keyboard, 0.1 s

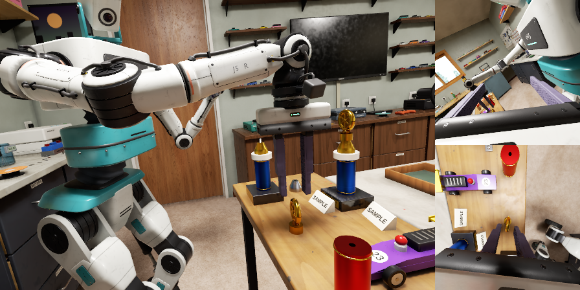R 137 194 440, 0 100 0, -100 0 3, 36. L -65 -36 823, -27 7 -96, -87 40 27, 128. Camera 1031, -2 20 98, 99 10 0

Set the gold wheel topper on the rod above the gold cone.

R> f13
